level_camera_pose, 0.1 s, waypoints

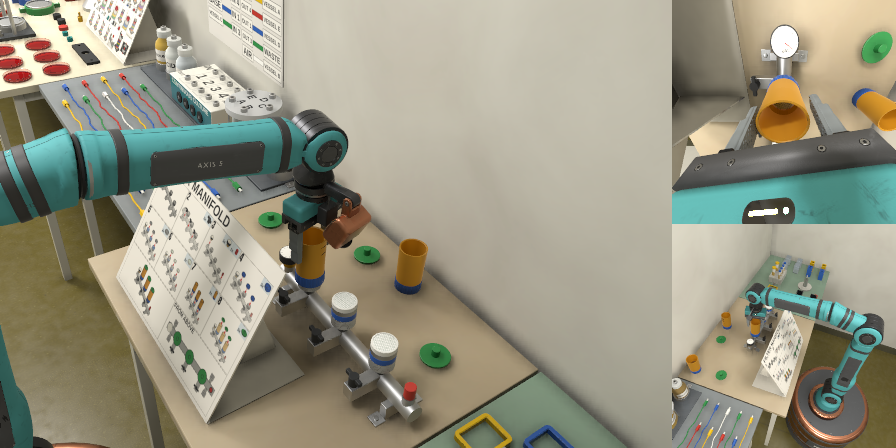R -6 738 897, -1 100 0, 66 0 75, 68. Base. Camera 901, 3 61 80, 100 -5 0
R499684474499600500566500575068 B500500500

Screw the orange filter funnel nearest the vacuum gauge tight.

R499684474500600500492500600068
